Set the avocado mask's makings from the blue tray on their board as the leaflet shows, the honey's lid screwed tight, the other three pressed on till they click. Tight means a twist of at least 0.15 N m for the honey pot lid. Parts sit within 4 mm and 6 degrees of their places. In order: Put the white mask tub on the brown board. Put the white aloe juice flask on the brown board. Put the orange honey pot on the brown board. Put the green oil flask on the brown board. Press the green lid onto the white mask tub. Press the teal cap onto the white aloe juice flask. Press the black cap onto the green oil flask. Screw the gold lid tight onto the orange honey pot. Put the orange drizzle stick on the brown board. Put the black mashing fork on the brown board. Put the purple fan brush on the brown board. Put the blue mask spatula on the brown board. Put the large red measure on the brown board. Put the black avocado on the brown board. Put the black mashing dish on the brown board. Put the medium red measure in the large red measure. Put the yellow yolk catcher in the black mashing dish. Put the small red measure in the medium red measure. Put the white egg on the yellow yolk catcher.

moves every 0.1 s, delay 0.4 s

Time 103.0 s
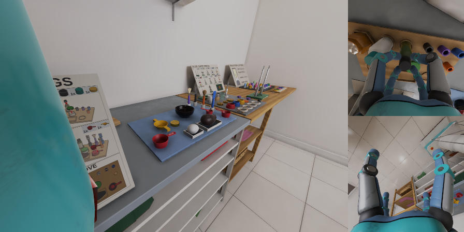C525 R628484207500600501436499577126t500427623i572500623m500572623r428500623e609450140 L357541368500600497473503596045t500529623i529500622m500471622r472500623e395447324 E550525

L500496500i501500500
L500487500
L502477500500499500500e496488487
L516473505500495500500
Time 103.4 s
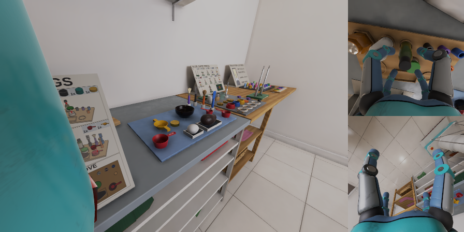C525 R628484207500600501436499577126t500427623i572500623m500572623r428500623e609450140 L357541368500600497473503596064t500538623i538500623m500462623r462500623e395447324 E550525

L532476511500491500500
L546489517500489500500
L555502520500489500500
L559509520500490500500
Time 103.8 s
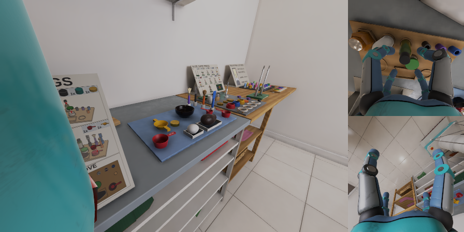C525 R628484207500600501436500577126t500427623i572500623m500572623r428500623e609450140 L360534369500600498470502596064t500538623i539500623m500462623r462500623e394442320 E550525

L559509519500490500500
L560509517500490499500
L561509515500490499500
L561509512501489500500
